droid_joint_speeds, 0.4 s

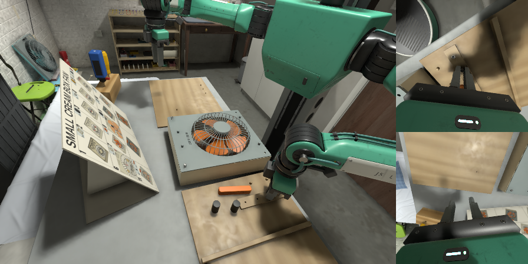R joints 96 60 -86 106 -85 98 -133, 559 -339 1015, 0 0 -100, 3 100 0, 35. L joints 75 56 -88 114 78 -83 0, 514 267 829, 0 0 -100, 85 53 0, 9. Torso joints 588. Base. Camera 882 344 1302, -48 -57 -66, -81 59 8

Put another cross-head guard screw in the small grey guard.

[0.00, 0.00, 0.00, 0.00, 0.00, 0.00, 0.00, 0.68, 0.03, 0.00, 0.02, 0.01, 0.03, -0.03, 0.00, 1.00, 0.000, 0.000, 0.000, 0.000]
